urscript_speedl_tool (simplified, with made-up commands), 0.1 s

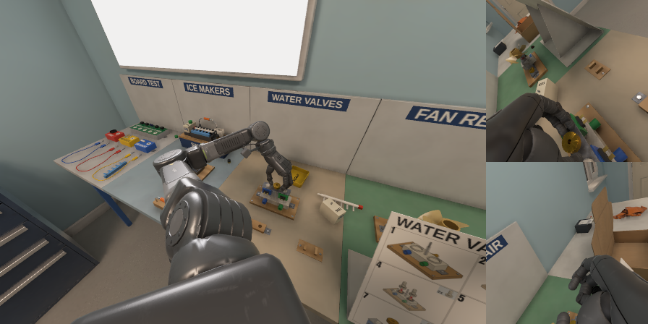R 552 245 146, 27 57 77, 94 0 -33, 19, tips 17 23 106, 17 71 108, 6 43 74, -10 40 66, -21 39 59. L 117 474 449, -1 100 0, -81 0 59, 32, tips 16 -23 124, 24 -70 126, 7 -69 125, -10 -41 61, -22 -40 56. Base. Head 72 38. Camera 579, -2 62 78, 100 4 0

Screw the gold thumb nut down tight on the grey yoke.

right: speedl(in_tool([0.000, 0.000, 0.000, 0.00, 0.00, 0.00]), a=5)
right: rq_move(203)
right: set_thumb([0.000, 0.000, 0.000])
right: set_index([0.000, 0.000, 0.000])
right: set_middle([0.000, 0.000, 0.000])
right: set_ring([0.000, 0.000, 0.000])
right: set_little([0.000, 0.000, 0.000])
left: speedl(in_tool([0.000, 0.000, 0.000, -0.01, 0.01, -2.08]), a=5)
left: rq_move(171)
left: set_thumb([-0.007, -0.012, 0.003])
left: set_index([0.000, 0.000, 0.000])
left: set_middle([0.000, 0.000, 0.000])
left: set_ring([0.000, 0.000, 0.000])
left: set_little([-0.005, -0.004, 0.009])
set_base([0.000, 0.000, 0.00])
set_head([0.00, 0.00])
